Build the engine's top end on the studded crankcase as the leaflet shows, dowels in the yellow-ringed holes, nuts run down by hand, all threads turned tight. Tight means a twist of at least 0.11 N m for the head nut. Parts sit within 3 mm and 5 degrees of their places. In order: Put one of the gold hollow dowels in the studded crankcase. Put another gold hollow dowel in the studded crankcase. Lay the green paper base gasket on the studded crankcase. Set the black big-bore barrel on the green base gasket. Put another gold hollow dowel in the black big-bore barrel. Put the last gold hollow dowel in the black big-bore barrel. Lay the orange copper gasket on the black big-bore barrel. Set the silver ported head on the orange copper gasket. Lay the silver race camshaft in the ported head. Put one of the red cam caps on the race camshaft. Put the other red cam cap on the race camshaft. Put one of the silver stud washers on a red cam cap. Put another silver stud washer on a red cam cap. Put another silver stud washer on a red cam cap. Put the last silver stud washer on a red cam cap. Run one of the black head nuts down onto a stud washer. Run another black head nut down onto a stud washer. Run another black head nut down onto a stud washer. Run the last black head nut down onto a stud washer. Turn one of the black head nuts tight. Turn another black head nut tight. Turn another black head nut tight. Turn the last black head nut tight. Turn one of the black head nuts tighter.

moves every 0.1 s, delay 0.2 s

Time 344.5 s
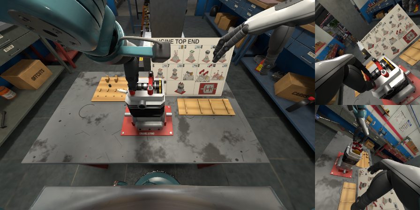C555 R556546312500600500413500550096t516488623i521605624m504606626e629527261 L484558307500600500500500400009t518471625i515437625m507457574e411498282 E500555

L492501482t494495499
L515500485t498498499
L529500496
L524500510
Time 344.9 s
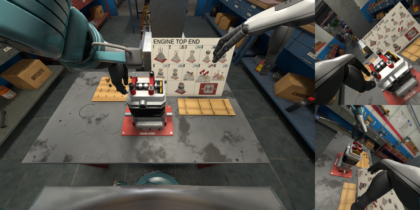C555 R556546312500600500413500550096t516488623i521605624m504606626e629527261 L479558302501600500500500400009t515470625i515437625m507457574e406499278 E500555

L508501519i501507499
L484500515500500500500i500502500
L470500504e471507487
L477500490t497499500e478500486
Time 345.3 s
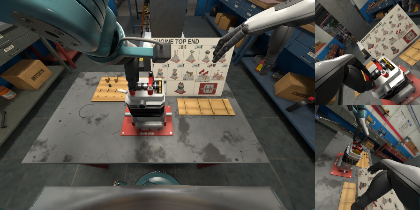C555 R556546312500600500413500550096t516488623i521605624m504606626e629527261 L485558307500600500500500400008t515470624i515436625m507457574e413498283 E500555

L493500482t495495499
L515500485t499498500
L528500495
L523500510
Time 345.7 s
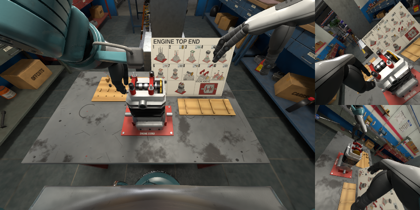C555 R556546312500600500413500550096t516488623i521605624m504606626e629527261 L480558302500600500500500400008t515470624i515436625m507457574e406498278 E500555

L508501519i501507499
L485501515t500501500i500502500
L471500504
L476500490e477501486
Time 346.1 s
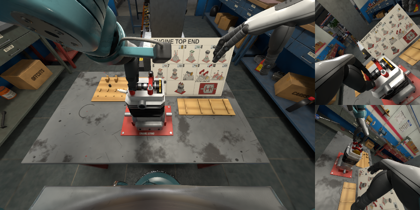C555 R556546312500600500413500550096t516488623i521605624m504606626e629527261 L485558307500600500500500400008t515470624i515436625m507457574e413497282 E500555

L492500482t495495499
L515500485t499498500
L529500495t500499500
L523500510
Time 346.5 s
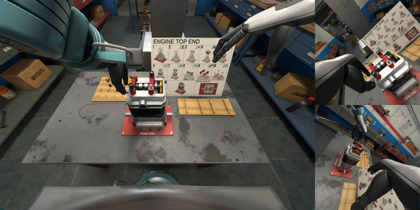C555 R556546312500600500413500550096t516488623i521605624m504606626e629527261 L481558302500600501501501400009t514471624i515435626m507457574e408497279 E500555

L508501519
L485500515
L471500504
L477500490
